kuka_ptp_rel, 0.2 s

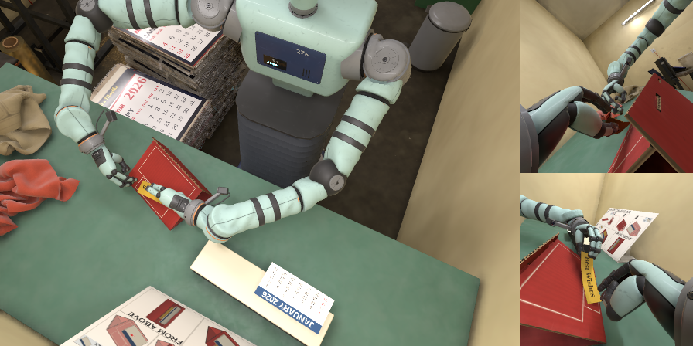R joints 59 82 -65 90 -41 48 123, 518 -278 59, -16 52 -84, 79 58 22, 0, tips 18 37 67, 17 47 106, 3 47 105. L joints 67 9 -42 56 134 -56 -46, 529 -178 74, -18 -69 -70, -19 72 -67, 24, tips 12 -27 105, 18 -63 104, 9 -66 105. Torso joints 221. Base. Camera 749 175 904, -41 -15 -90, -40 92 2

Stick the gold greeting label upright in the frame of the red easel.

R: PTP_REL {A1 -0.02, A2 -0.02, A3 0.01, A4 -0.06, A5 0.02, A6 0.05, A7 -0.06}
L: PTP_REL {A1 1.31, A2 -2.27, A3 1.50, A4 -5.70, A5 1.50, A6 -2.42, A7 -2.68}
L: GRIP(24.5)
